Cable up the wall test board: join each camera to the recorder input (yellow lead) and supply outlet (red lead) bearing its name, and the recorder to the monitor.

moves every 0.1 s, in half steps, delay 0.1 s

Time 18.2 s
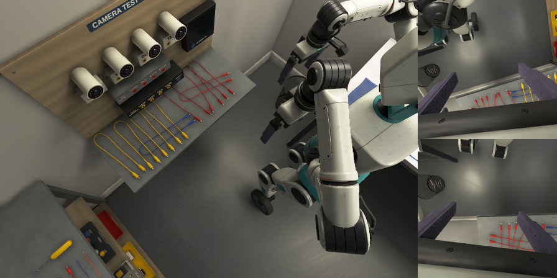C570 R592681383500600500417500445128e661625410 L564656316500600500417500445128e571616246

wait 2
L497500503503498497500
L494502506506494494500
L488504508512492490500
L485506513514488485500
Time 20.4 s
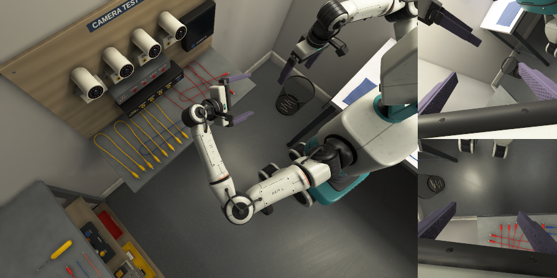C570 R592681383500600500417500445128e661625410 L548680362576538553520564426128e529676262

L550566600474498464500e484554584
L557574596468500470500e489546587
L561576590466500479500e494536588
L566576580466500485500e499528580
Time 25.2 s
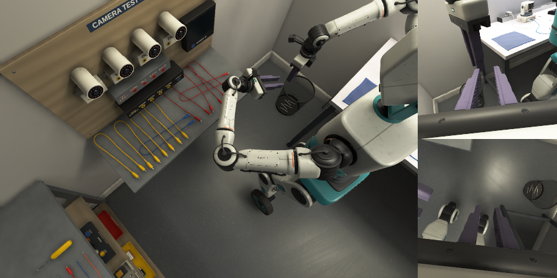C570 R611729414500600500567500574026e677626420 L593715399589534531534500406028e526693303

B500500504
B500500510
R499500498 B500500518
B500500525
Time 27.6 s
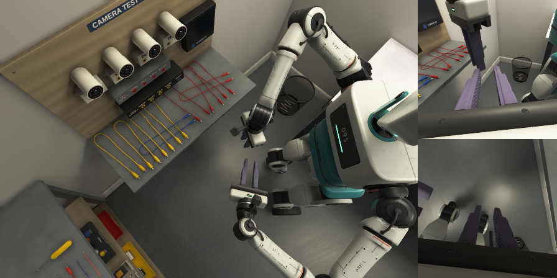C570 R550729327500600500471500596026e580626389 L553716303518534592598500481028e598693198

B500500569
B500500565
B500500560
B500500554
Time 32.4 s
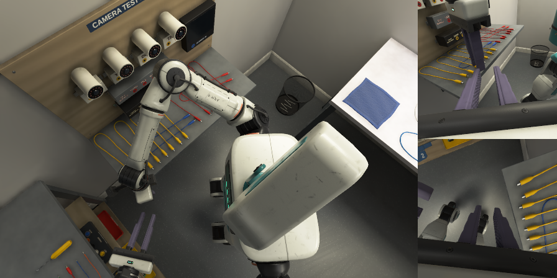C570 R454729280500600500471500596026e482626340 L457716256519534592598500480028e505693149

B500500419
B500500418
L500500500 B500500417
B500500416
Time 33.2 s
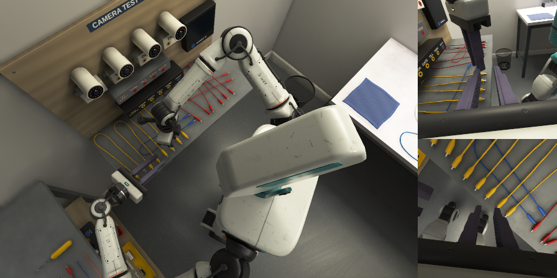C570 R474729332500600500523501597026e526626369 L465716310563534570575500433028e454693191

B500500428
B500500432
B500500437
B500500442
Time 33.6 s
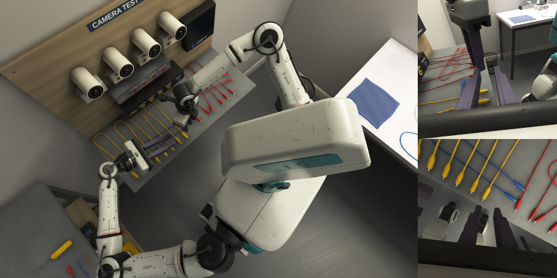C570 R490729349500600500543501590026e549626374 L476716330576534555559500419028e440693216

B500500447
B500500453
B500500460
L498500499 B500500468
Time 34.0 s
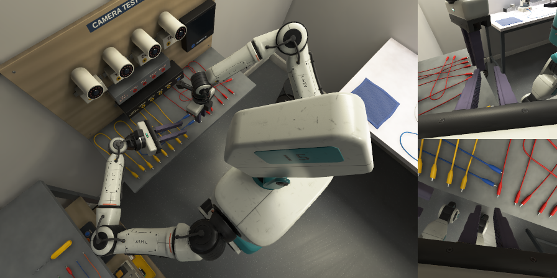C570 R503729359500600500557501582026e566626374 L486716342584534543545500411028e433693236

R499500498 B500500475
B500500482
B500500489
R498500499 L499500498
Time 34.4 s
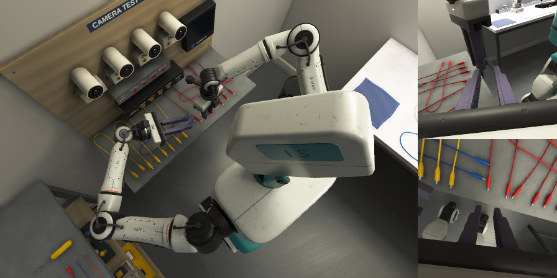C570 R509729363500600500562500578026e575626373 L491716347586534537539500408028e431693247

hold
hold
hold
R489512505500498500500 L486510517
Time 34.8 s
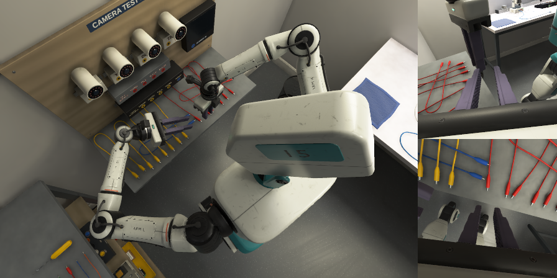C570 R510729363500600500563500578026e575626373 L492716347587534537539500408028e431693247

R478524511500496500500 L469520535500498500500
R474544516500494500500 L452532555500496500500
R474558516500494500500e469548516 L440540569500494500500
R479566513500494500500e473558521 L436544576
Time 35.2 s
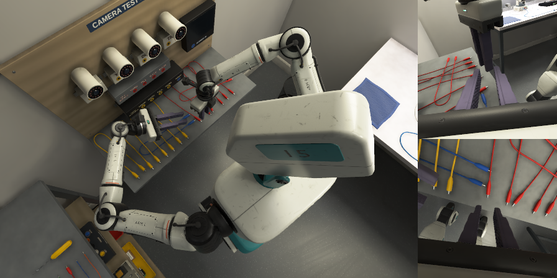C570 R506734365500600500561500580026e571630374 L485720354586534538540500408028e432695254

R485566507e478550515 L439544573500496500500
R494554502e488542514 L453536558501494502500
R498538501e498536515 L466524540
R500518500e504522511 L481512520
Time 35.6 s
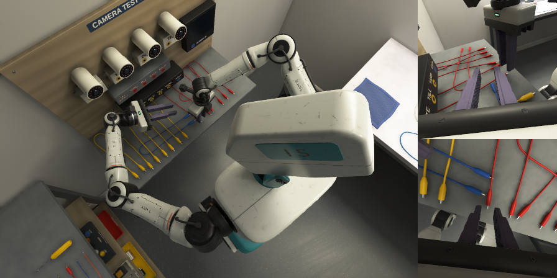C570 R503749366500600500558500581026e566641378 L472729370585534541543500410028e437697270

R500506500
hold
hold
R502512499
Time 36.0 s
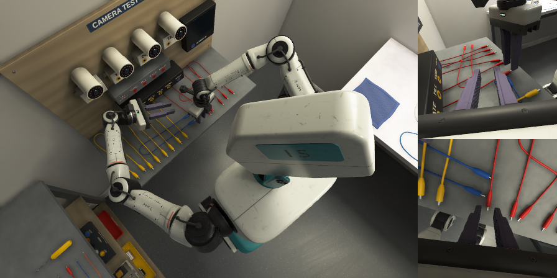C570 R503750367500600500558500581026e566644379 L471730372585534541544500410028e439697274

R502524499
R502526499
R500522500
R500520500
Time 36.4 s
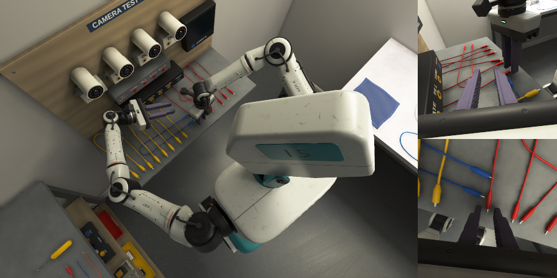C570 R503755366500600500558500581026e565646379 L471730372584534541544500410028e439697274

R500516500e502516506
R500508500
R501502502500500500474
hold
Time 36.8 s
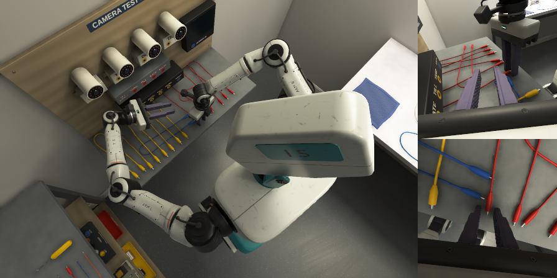C570 R503758366500600500559500581026e565649380 L471730372584534541544500410028e439697274

hold
hold
hold
hold
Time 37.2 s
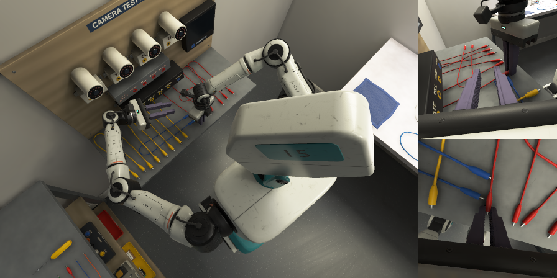C570 R503758367500600500558500581010e565649380 L471730372584534541544500410028e439697274

R500498500
R500482500500498500500
R497464503500492500500
R489456512500478500500
R483458520500464500500
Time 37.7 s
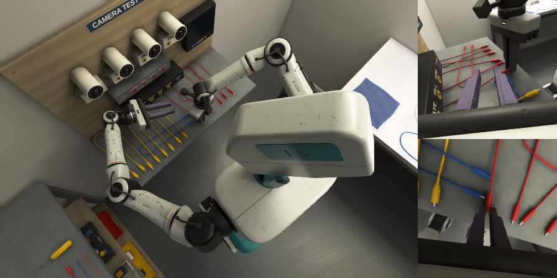C570 R503754367500600500556500583010e566647380 L471730372584534541544500410028e439697274

R479466521500456500500
R476472524500454500500 L502500501
R476476524500452500500 L512504507
R476480524501450502500 L525508513
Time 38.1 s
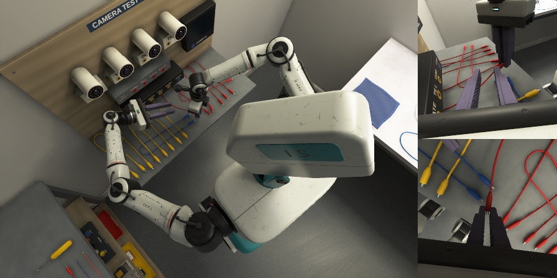C570 R499746371500600500529500596010e566648380 L471730372584534541544500410028e439697274

R476486524501448502500 L537512518
R476490524500446500500 L542514521
R476492524502444499500 L537514520
R478494524502446501500 L527512515
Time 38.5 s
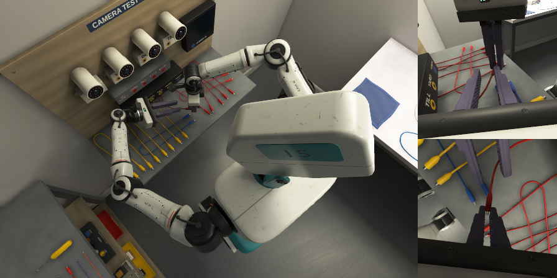C570 R493742377500600499490501599010e565651381 L478732375584534541544500410028e441699276

R481494519501456502500 L514506506
R487496512500468500500
R494500506500482500500
R497500503
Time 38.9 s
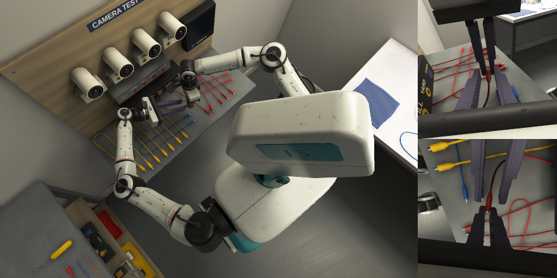C570 R489741381500600500458500591010e562654380 L482734377584534541544500410028e442700277

hold
hold
L506516505496498507500
L509530510493496512500
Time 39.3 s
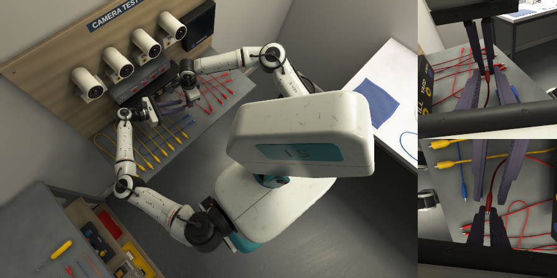C570 R489741381500600500455500590010e562654380 L482734377584534541544500410028e442700277

L511528509495498510500
L510520505497500505500
L507512502499500502500
L502506501498500501472
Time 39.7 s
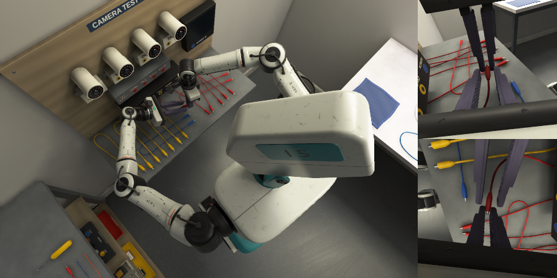C570 R489741381500600500456500590010e562654380 L484739379581541541545500411028e442700278

hold
hold
hold
hold
hold
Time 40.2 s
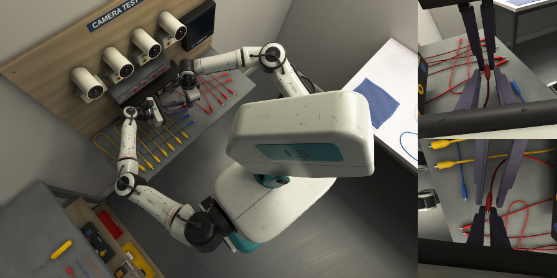C570 R489741381500600500456500590010e562654380 L484740379581542541545499411028e443700278

hold
hold
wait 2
R502500499500500500516
hold
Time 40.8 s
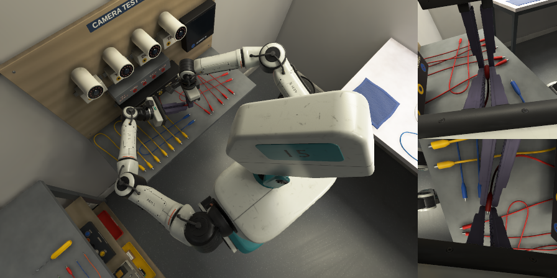C570 R489741381500600500456500590010e562654380 L484740379581542541545499411010e443700278

R500500500
hold
R510494505
R527486513
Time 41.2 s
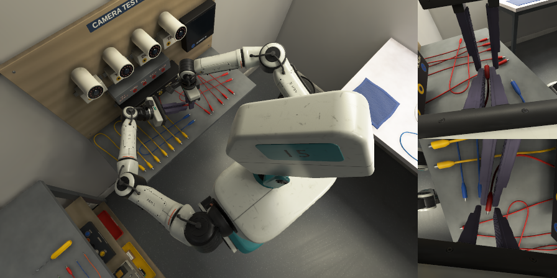C570 R489741381500600500456500590026e562654380 L484740379581542541545499411010e443700278

R541482517500508500500e536476514
R547488511500524500500
R544498501500540500500
R539508490499554498500
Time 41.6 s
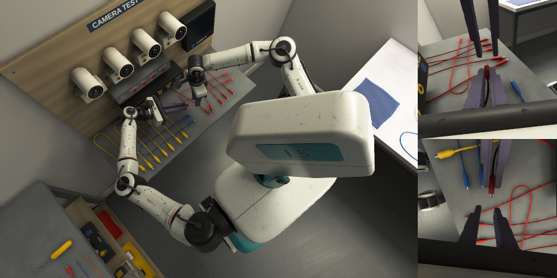C570 R498738384499600500467500594026e569650383 L484740379581542541545499411010e443700278

R535514485499562498500
R535516483500564500500
R536514483498564501500
R536514483498564501500e521482502
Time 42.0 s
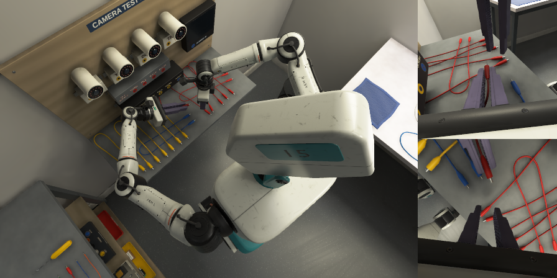C570 R506741380500600500512500599026e575647384 L484740379581542541545499411010e443700278

R533516484500562500500e514480498
R533520484499562498500
R527528487499550498500
R517536493500530500500
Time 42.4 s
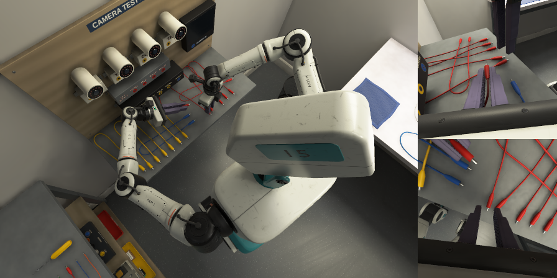C570 R513745377500600500555500583026e580643384 L484740379581542541545499411010e443700278

R507532496500514500500e500522508
Re500518506
R501504502
hold
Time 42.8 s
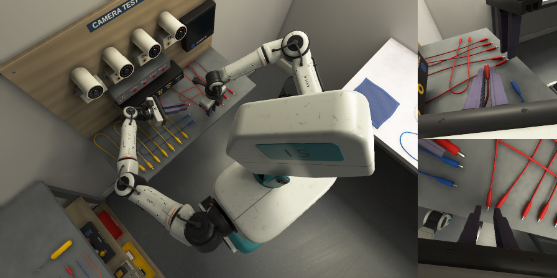C570 R515750376500600500563500578026e580646386 L484740379581542541545499411010e443700278

R500500500
R499506498500500500491
R497516497
R498522499
R498520499
